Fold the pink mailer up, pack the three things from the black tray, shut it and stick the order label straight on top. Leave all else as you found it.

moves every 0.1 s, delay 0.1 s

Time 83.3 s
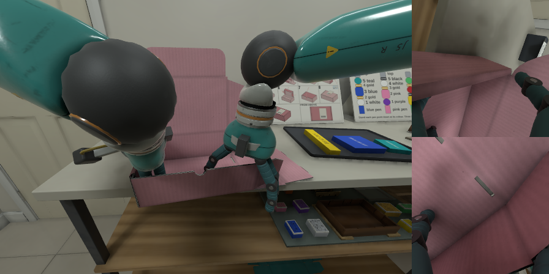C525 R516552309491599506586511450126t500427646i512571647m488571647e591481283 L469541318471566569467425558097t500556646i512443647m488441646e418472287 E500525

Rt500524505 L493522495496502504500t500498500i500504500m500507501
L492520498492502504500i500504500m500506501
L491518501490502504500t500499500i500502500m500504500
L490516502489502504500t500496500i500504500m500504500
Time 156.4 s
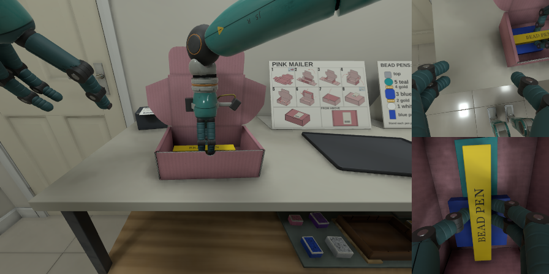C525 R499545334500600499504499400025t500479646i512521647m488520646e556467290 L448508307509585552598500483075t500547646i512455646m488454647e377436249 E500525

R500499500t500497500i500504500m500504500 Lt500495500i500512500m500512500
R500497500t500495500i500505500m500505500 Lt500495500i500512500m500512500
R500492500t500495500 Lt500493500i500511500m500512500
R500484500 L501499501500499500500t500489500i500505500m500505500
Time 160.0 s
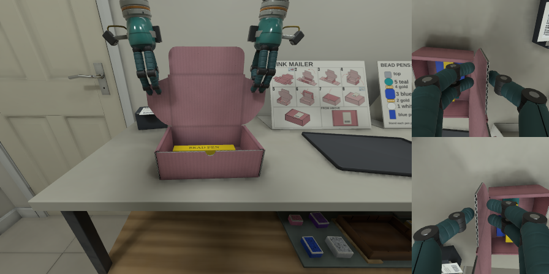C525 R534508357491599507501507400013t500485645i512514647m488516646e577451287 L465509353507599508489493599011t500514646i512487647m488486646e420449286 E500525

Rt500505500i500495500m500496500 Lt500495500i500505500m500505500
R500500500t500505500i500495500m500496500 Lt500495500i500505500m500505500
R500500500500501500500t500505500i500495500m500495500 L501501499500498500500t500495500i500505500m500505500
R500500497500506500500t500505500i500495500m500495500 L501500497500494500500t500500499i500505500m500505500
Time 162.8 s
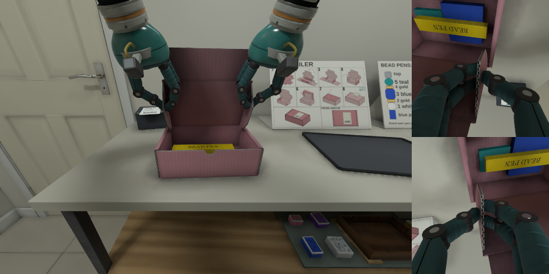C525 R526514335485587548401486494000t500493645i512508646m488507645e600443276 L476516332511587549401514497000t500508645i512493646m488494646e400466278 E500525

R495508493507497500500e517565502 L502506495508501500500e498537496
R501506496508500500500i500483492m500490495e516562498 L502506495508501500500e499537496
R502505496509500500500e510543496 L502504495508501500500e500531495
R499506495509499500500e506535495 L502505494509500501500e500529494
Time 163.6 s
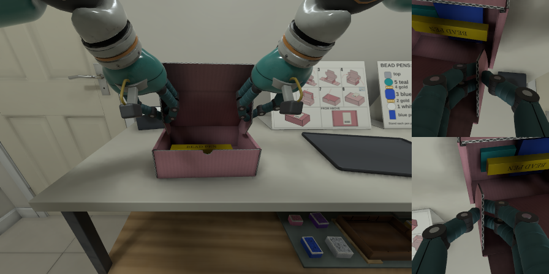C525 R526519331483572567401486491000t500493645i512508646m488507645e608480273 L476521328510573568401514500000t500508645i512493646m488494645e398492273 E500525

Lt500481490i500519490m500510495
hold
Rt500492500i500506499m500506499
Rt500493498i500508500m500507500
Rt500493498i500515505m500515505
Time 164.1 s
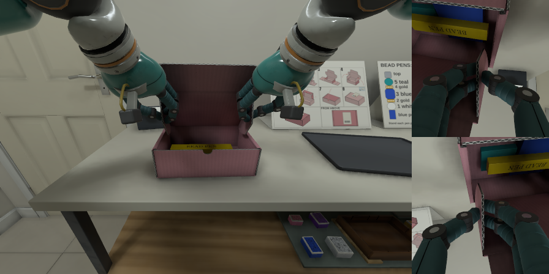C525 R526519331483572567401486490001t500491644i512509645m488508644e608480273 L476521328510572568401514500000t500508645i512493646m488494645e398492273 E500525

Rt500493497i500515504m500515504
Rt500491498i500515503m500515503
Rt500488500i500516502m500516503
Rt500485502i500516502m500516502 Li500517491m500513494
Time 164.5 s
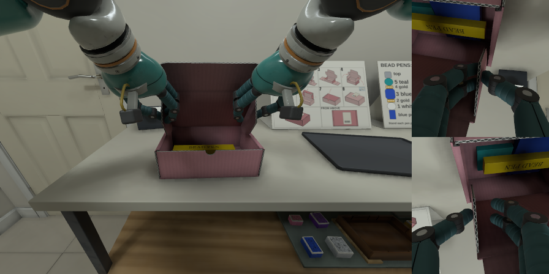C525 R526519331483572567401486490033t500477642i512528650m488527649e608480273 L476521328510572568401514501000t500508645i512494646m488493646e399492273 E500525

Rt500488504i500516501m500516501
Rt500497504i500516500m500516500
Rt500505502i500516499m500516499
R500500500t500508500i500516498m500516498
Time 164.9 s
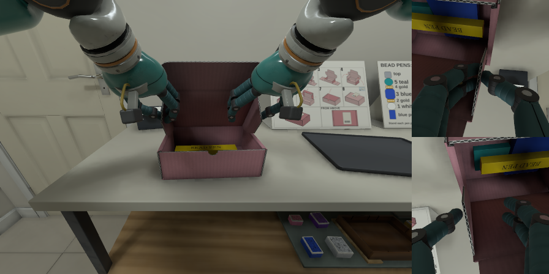C525 R526519331483572567401486490060t500468646i512545651m488544651e608480273 L476521328510572568401513501000t500507645i512494645m488492646e399492273 E500525

Rt500507499i500516497m500516497
Ri500515497m500516497
R501498498t500505499i500512497m500512498
R502493493t500507499m500509499e502506497
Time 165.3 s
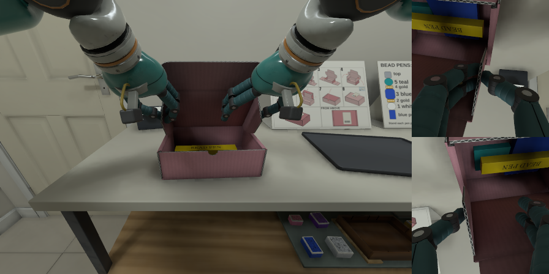C525 R526519331483572567401487490072t500474646i512563649m488562648e608480273 L476521328510572568401513501000t500507645i512494645m488492646e399492273 E500525

R504487488t500509498m500505499e503511494 L500500500
R505482482t500508498i500502499e504512493
R510479483500499499500e505510493 Li500516492m500515493
R520483492498498495500t500502499e511501491
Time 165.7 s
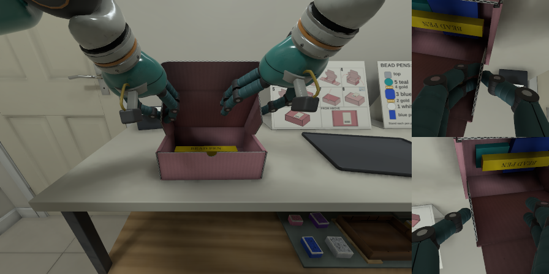C525 R528513325483572567401487489070t500482644i512568647m488569647e610485270 L476521328510572568401513501000t500507645i512494645m488492646e399492273 E500525

R532484501496493488500t500496501
R544481505491485479500t500494501
R546477509486479472500t500494502
R536467516484475472500t500496501e499452505
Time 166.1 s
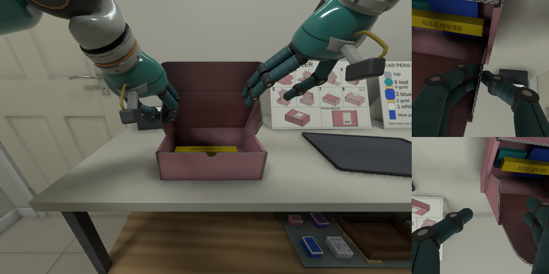C525 R544506324491581558404508474073t500479645i512569647m488569647e617472266 L476521328510572568401513501000t500508645i512495645m488492646e399492273 E500525

R520461524483472475500
R501457531483470478500
R482461532482469482500
R467469530483468486500e439465533
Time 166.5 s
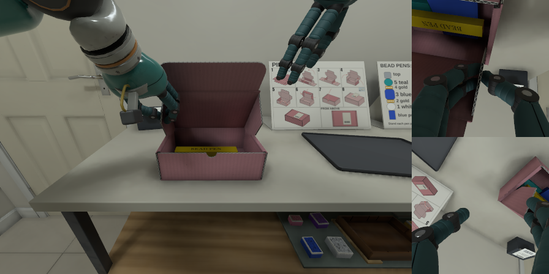C525 R548487336503595531436526427076t500476645i512569647m488569647e603456277 L476521328510572568401513501000t500508645i512495645m488492646e399492273 E500525

R457480526484468489500e435463526
R451489521487468493500e434474520 Lt500482491m500516492
R446497516488467497500
R446504512491468500500
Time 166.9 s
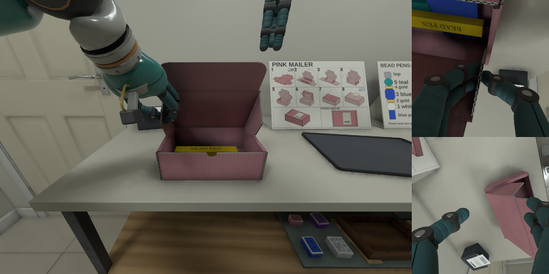C525 R526482345503599511482511402076t500476645i512569647m488569647e574445286 L476521328510572568401513501000t500508645i512495645m488492646e399492272 E500525

R450511508494473502500
R460513502497486502500
R472514497
R487514490501500500500
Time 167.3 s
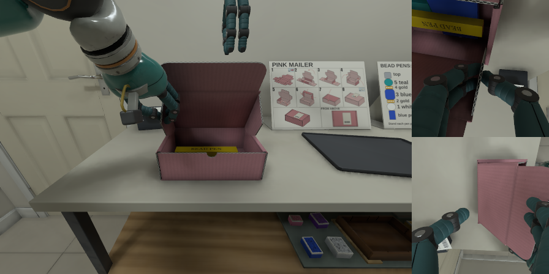C525 R508487345499600504507504400076t500476645i512569647m488569647e557447288 L476521328510572568401513501000t500508645i512495645m488492646e399492272 E500525

R498513486
R502509489
R501505494
hold
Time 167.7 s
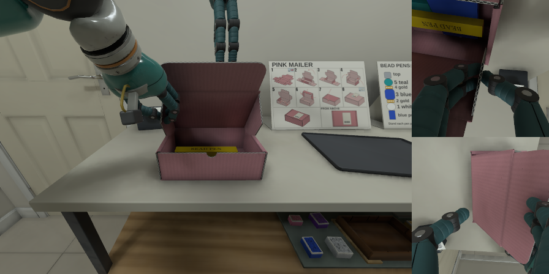C525 R508491341500600506506506400076t500476645i512569647m488569647e562450289 L476521328510572568401513501000t500508645i512495645m488492646e399492272 E500525

hold
hold
R500499498500503500500 L500500500t500489495i500509496m500510495e501505500
R500498497500505500500 Lt500498499i500502499m500502499e502509499
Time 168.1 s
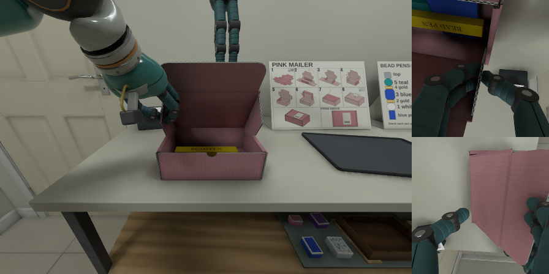C525 R508491340500600505505505400076t500476645i512569647m488569647e563450289 L476521328510572568401513501000t500508645i512495645m488492646e399492272 E500525

R500499498500504500500 Lt500501500i500499500m500499500
R500499499 L499498499t500503500i500498500m500498500e501507497
R500501499 L498494495t500503500i500497500m500497500
R500502498 L497489490t500506500i500494500m500494500
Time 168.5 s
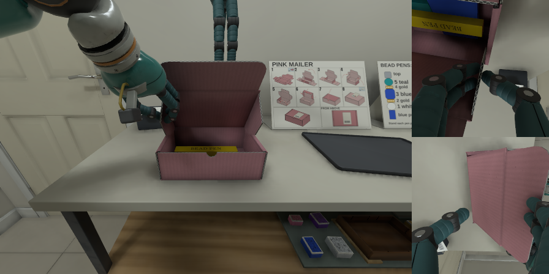C525 R508491340500600505501505400076t500476645i512569647m488569647e563450289 L476520327510572568401513501003t500511645i512492646m488489647e399495272 E500525

L496484484t500514500i500485500m500486499
R500501499 L493480481t500522501i500480501m500480500
R500501498 L486485486500501502500t500524500i500478501m500478500
R500502498m500501499 L480492493499504504500i500482500
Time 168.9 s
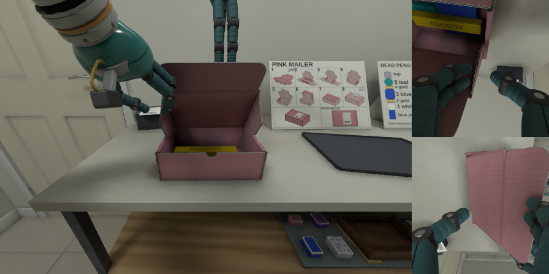C525 R508491339500600505501505400075t500476645i512569647m488569647e564450289 L472513320510572569401512502040t500530646i512474647m488471647e396492271 E500525

R500503498 L478496498497512509500i500488500
R500503498m500502499 L479497501495519515500m500496500
R500502498 L480497502495522518500
R500502497 L481498504495523518500e484473492
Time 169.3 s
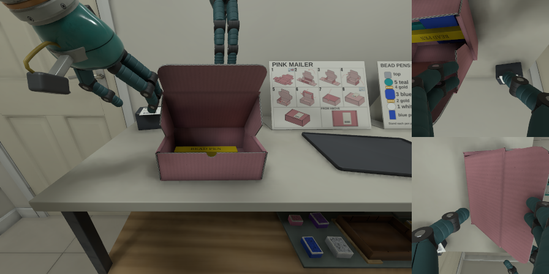C525 R508492338500600505501505400076t500476645i512569647m488569646e565450289 L463511320511578561404494526059t500539645i512462647m488463647e387484266 E500525

R500504496m500501501 L484504515494530520500
R500506494 L488510526492538523500
R500508493 L493513532493542521500
R500509492m500500501 L497514533494543518500
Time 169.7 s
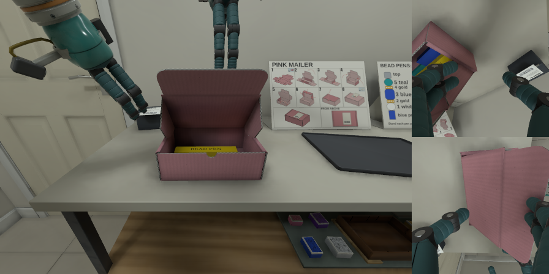C525 R508494336500600505501505400076t500476645i512569647m488570647e567452289 L458515329514588546435473571060t500539645i512462647m488462647e385476266 E500525

R500510492m500499500 L498515533496544516500
R500510492m500498500 L500515533498544513500
R500511491m500500498 L502515532499543510500
R500513490m500502498 L507515531500544507500
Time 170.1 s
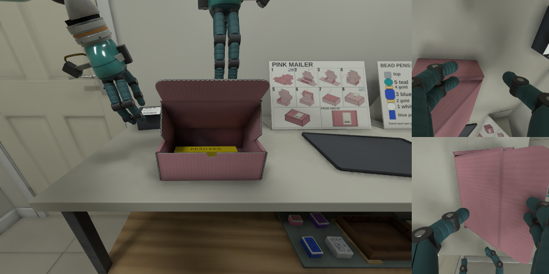C525 R508499331500600506501506400075t500476645i512569647m488568647e570454289 L458523344522594527505471596060t500539645i512462647m488462647e393475273 E500525

R500514490m500503497 L512514531502544505500
R501515490m500501499 L515514530505544503500
R501516490m500500501 L517514528507543501500
R500517490 L521515525510543500500
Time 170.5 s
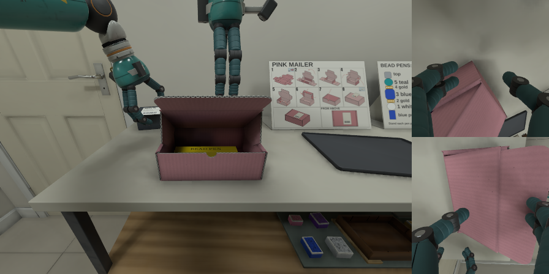C525 R508505328500600506501506400076t500476645i512569647m488570645e573458289 L465528355532593516557468575060t500539645i512462647m488462647e408478282 E500525

R500518490 L527515521513544498500
R500520490m500498501 L532516515516545497500
R500522490m500497501 L535515506519543496500
R500522491m500496502 L537514499520538496500
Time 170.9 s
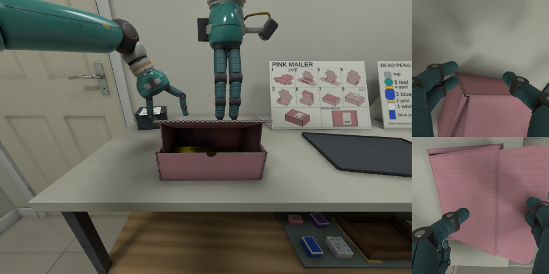C525 R508513323500600506501506400076t500476645i512569647m488570646e576463288 L479535361545589510587454517060t500539645i512462647m488462647e424482286 E500525

R500522493m500495502 L537513497518530497500
R500523494499499500500 L535512497514521498500
R501525495498499500500 L530510498507510499500
R501526497497500500500m500499499 L521509496
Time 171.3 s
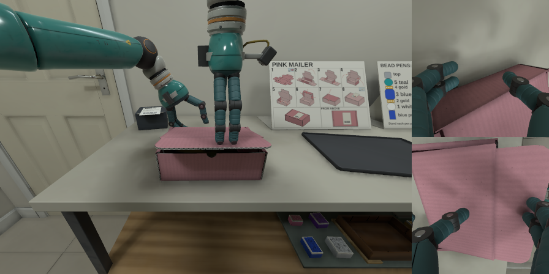C525 R508525320500600503501503400075t500476645i512569647m488567648e577468288 L495540360552585511585451479060t500539645i512462647m488462647e431486286 E500525

R500526499494500500500m500502498 L510509492
R500522500m500504497 L502510490
R500514499503500500500m500506497 L498507492
R500508498512500500500t500501499m500504499 L500502495
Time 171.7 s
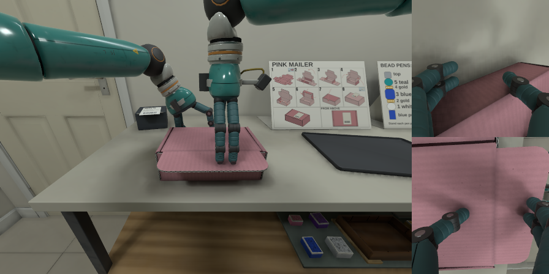C525 R508532320500600503501503400076t500477645i512569646m488571645e576473288 L496543356552585512585451479060t500539645i512462647m488462647e429489285 E500525

R500508497518500500500t500502499m500500501 L500501498
R500509497520500500500t500504498
R500509497521499500500t500505498i500498501m500497502
R500509498519499500500t500505498i500497502m500494503
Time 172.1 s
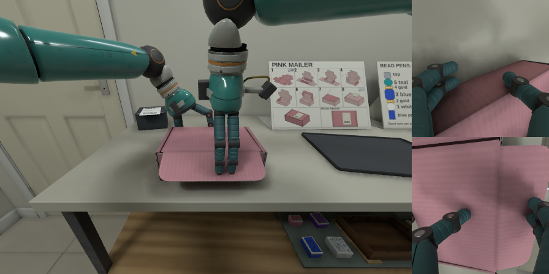C525 R508533320500595532501532405073t500480643i512570646m488571646e581473287 L496544356552585512585451479060t500539645i512462647m488462647e429490285 E500525

R501508499515500500500i500496502m500492503
R501506500505500500500i500496502m500492503
R501502501491500500500t500503500
R500497498489500500500
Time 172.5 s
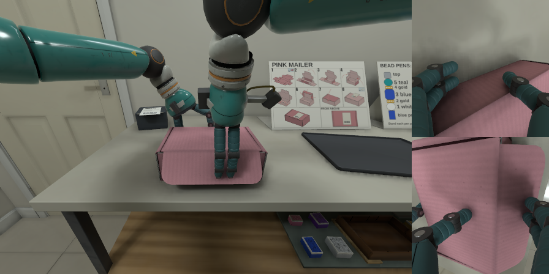C525 R508534320499594534501534406070t500480643i512567648m488567648e582473287 L496544356552585512585451479060t500539645i512462647m488462647e429490285 E500525

R500492489500500500500t500496503i500503499m500503499
R500487481510500500500t500494503i500505497m500505497
R500485477512500500500t500494503i500506497m500508496
R500484480510500500500t500498501i500502499m500507496
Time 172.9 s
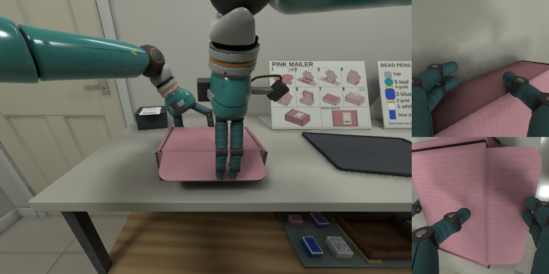C525 R508529313499591541501541409077t500476646i512570646m488570646e583471286 L496543356552585512585451479060t500539645i512462647m488462647e428489285 E500525

R500481487509500500500i500499500m500502499
R500482493507500500500t500501499i500498501m500498501
R500491497m500496502
R500498499
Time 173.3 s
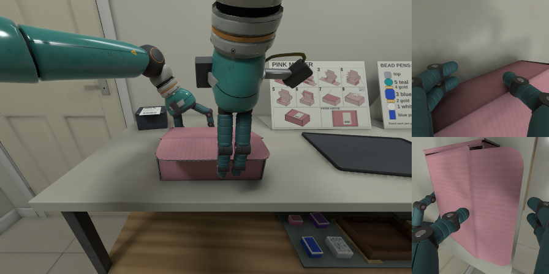C525 R508522309499587550501550413076t500476645i512569646m488570646e584468286 L496543356552585512585451479060t500539645i512462647m488462647e428489285 E500525

R500500500500500500500
Rt500501500
hold
R500503503497500500500
R500508508492500500500t500499500 L500500499
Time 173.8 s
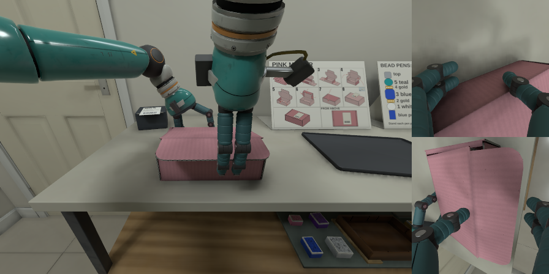C525 R508522310499587549501549413075t500477645i512569646m488569646e584468286 L496543356552585512585451479060t500539645i512462647m488462647e428489285 E500525

R500509513491500500500t500499500
R500504515e498497501
R500498513502500500500
R500491511505500500500
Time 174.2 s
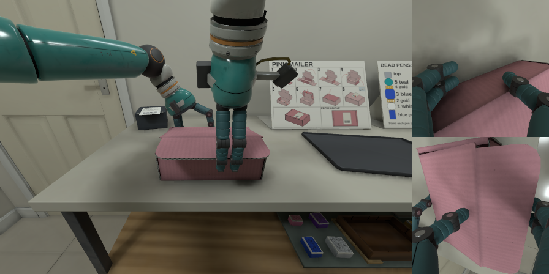C525 R508524316499590544501544410076t500476645i512569646m488569646e584467287 L496543356552585512585451479060t500539645i512462647m488462647e428489285 E500525

R500487510507500500500
R500488511509500500500
R500492512510500500500i500499501
R500495514511500500500i500497502m500498502 L500501499t500500501
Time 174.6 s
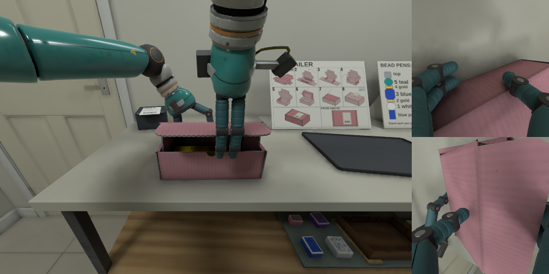C525 R508519320499584555501555416078t500476645i512572646m488571646e583465287 L496543356552585512585451480059t500539645i512462647m488462647e428489285 E500525

R500498517509500500500i500494502m500496502
R500502519503500500500i500492503m500495503
R500505521497500500500i500491502m500494503
R500510522492501500500t500504499m500494503 Lt500501500
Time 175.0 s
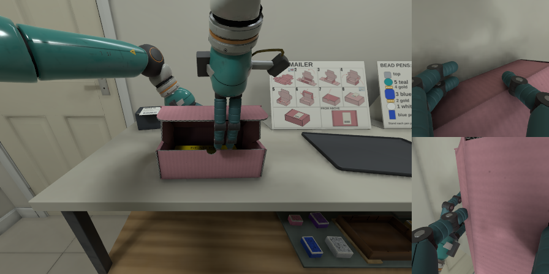C525 R508518326499582557502557418079t500473646i512568647m488571647e583465287 L496543357552585512585451480059t500538646i512462647m488462647e428489285 E500525

R501515523488501500500
R501518521485501500500t500513497i500504499m500498500
R501518516486501500500t500519496i500508498m500499499 Lt500502499
R501514508491500500500i500509498m500501498
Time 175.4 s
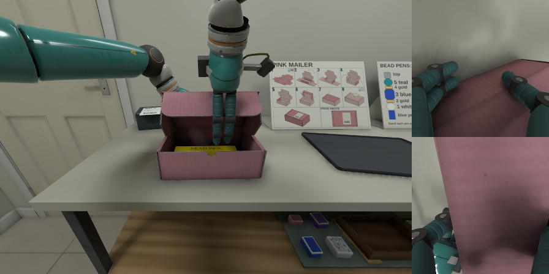C525 R508522334499590544501544410087t500467646i512570646m488572646e580467288 L496543356552585512585451480059t500539646i512462647m488462647e428489285 E500525

Ri500506499m500498500
Ri500499501m500494501
Ri500489504m500490503
Rt500515498m500489504
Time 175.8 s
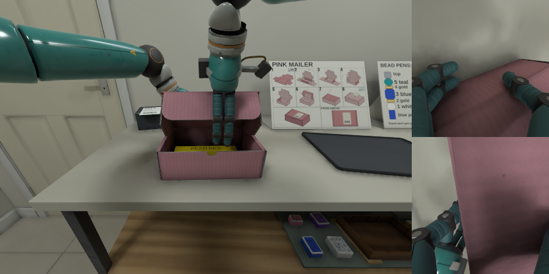C525 R508522335498590544501544410084t500471646i512575645m488569645e580467288 L496543356552585512585451480060t500539645i512462647m488462647e428490285 E500525

R501508498495500499500t500514500i500491504m500493504
Rt500515499i500497502m500494504
Ri500501500
Ri500499500m500496503
